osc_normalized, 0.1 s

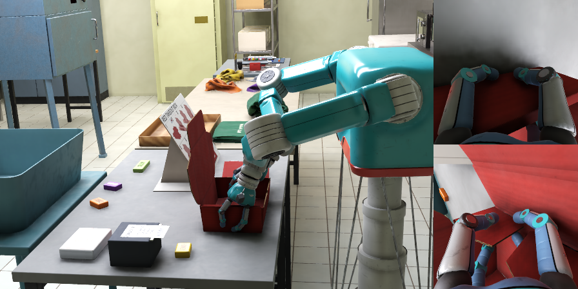R 448 -139 38, 69 1 -72, -51 72 -47, 31, tips 0 -22 124, 23 0 124, 0 22 123, -23 0 123. L 455 106 21, 40 11 -91, 69 61 38, 33, tips 0 24 122, 22 0 121, 0 -23 121, -24 0 121. Base. Camera 333 1661 714, 9 -96 -28, -100 -8 -4

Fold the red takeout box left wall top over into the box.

[-0.037, -0.002, 0.076, 0.011, 0.113, -0.021, 0.29, 0.000, 0.000, 0.000, 0.000, 0.000, 0.000, 0.000, 0.000, 0.000, 0.000, 0.000, 0.000, 0.000, 0.000, 0.000, 0.000, 0.000, 0.000, 0.48, 0.000, 0.000, 0.000, 0.000, 0.000, 0.000, 0.000, 0.000, 0.000, 0.000, 0.000, 0.000, 0.000, 0.000, 0.000]
